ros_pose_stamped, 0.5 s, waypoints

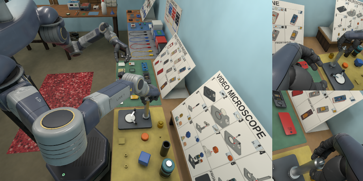R 553 -74 165, 0 1 -100, 76 65 0, 16, tips 13 29 124, 24 61 125, 5 61 125, -10 41 56, -22 41 51. L 425 172 248, -10 -81 -57, -99 12 0, 30, tips 15 -24 124, 24 -69 126, 6 -69 125, -10 -40 66, -22 -39 60. Base. Camera 461 -567 739, 5 70 -71, 100 -6 1
right_pose: {position: {x: 0.5527, y: -0.0740, z: 0.1647}, orientation: {x: -0.420, y: -0.908, z: -0.003, w: 0.002}}
right_gripper: {position: 0.0163}
right_thumb: {thumb_x: 0.0134, thumb_y: 0.0294, thumb_z: 0.1240}
right_index: {index_x: 0.0238, index_y: 0.0606, index_z: 0.1251}
right_middle: {middle_x: 0.0051, middle_y: 0.0607, middle_z: 0.1251}
right_ring: {ring_x: -0.0096, ring_y: 0.0415, ring_z: 0.0564}
right_little: {little_x: -0.0218, little_y: 0.0414, little_z: 0.0512}
left_pose: {position: {x: 0.4251, y: 0.1718, z: 0.2480}, orientation: {x: 0.587, y: -0.666, z: 0.307, w: 0.344}}
left_gripper: {position: 0.0297}
left_thumb: {thumb_x: 0.0151, thumb_y: -0.0244, thumb_z: 0.1245}
left_index: {index_x: 0.0236, index_y: -0.0695, index_z: 0.1256}
left_middle: {middle_x: 0.0060, middle_y: -0.0688, middle_z: 0.1253}
left_ring: {ring_x: -0.0096, ring_y: -0.0404, ring_z: 0.0663}
left_little: {little_x: -0.0215, little_y: -0.0390, little_z: 0.0601}
base: {forward: 0.0000, left: 0.0000, turn_left: 0.000}

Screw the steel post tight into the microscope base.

right_pose: {position: {x: 0.5511, y: -0.0732, z: 0.1644}, orientation: {x: -0.721, y: -0.693, z: 0.002, w: 0.000}}
right_gripper: {position: 0.0013}
right_thumb: {thumb_x: 0.0187, thumb_y: 0.0508, thumb_z: 0.1169}
right_index: {index_x: 0.0217, index_y: 0.0495, index_z: 0.1212}
right_middle: {middle_x: 0.0054, middle_y: 0.0504, middle_z: 0.1204}
right_ring: {ring_x: -0.0106, ring_y: 0.0435, ring_z: 0.0554}
right_little: {little_x: -0.0213, little_y: 0.0408, little_z: 0.0516}
left_pose: {position: {x: 0.4247, y: 0.1718, z: 0.2484}, orientation: {x: 0.587, y: -0.666, z: 0.307, w: 0.344}}
left_gripper: {position: 0.0300}
left_thumb: {thumb_x: 0.0152, thumb_y: -0.0243, thumb_z: 0.1245}
left_index: {index_x: 0.0236, index_y: -0.0696, index_z: 0.1256}
left_middle: {middle_x: 0.0059, middle_y: -0.0689, middle_z: 0.1254}
left_ring: {ring_x: -0.0096, ring_y: -0.0407, ring_z: 0.0664}
left_little: {little_x: -0.0214, little_y: -0.0390, little_z: 0.0601}
base: {forward: -0.0001, left: 0.0000, turn_left: 0.000}
